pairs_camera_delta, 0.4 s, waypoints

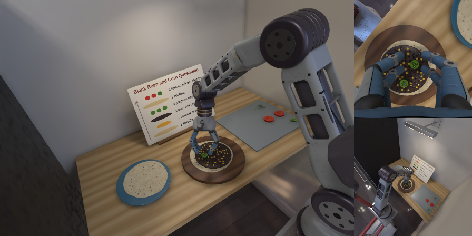R 115 132 864, 3 96 27, -95 -5 30, 36, tips 18 -26 146, 18 26 147, -18 26 147, -18 -28 147. Camera 698, -14 -81 -57

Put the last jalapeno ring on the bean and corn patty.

position x=+138 y=-68 z=+28 rotation rx=+3.4 ry=+8.8 rz=+0.9 thumb thumb_x=+0 thumb_y=+0 thumb_z=+0 index index_x=+0 index_y=+0 index_z=+0 middle middle_x=+0 middle_y=+0 middle_z=+0 ring ring_x=+0 ring_y=+2 ring_z=+0
